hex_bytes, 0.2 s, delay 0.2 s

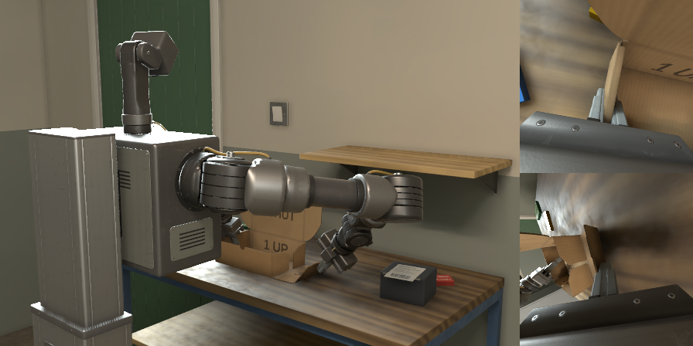R 175 557 1671, -37 70 61, 53 70 -48, 0. L -84 572 1922, 30 89 35, 74 1 -67, 9. Base. Camera 598, 0 17 99, 100 1 0

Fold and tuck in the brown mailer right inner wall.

8096B07F17227EF7E1FF0800800800800800800EDC800800803
